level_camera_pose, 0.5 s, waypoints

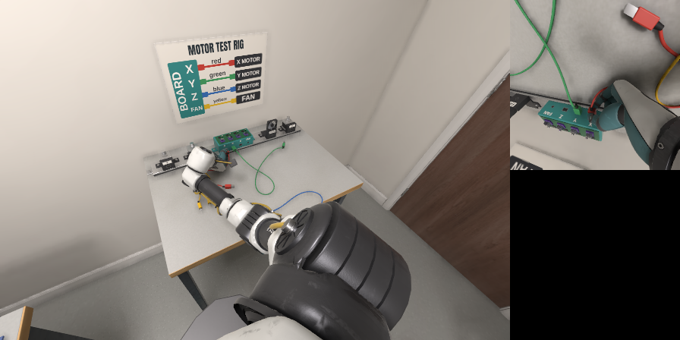R -108 592 681, 22 10 97, 0 100 -10, 0, tips 15 37 124, 16 58 125, 7 45 63, -10 43 56, -22 42 51. Base. Head -58 45. Camera 632, 2 72 70, 100 -3 0
R473648420522510597500600490000t500500500i500500500m500500500r500500500l500500500 B500500500 E500500

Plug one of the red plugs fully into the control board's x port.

R472648421522510597503599489000t501519493i503480492l501500501
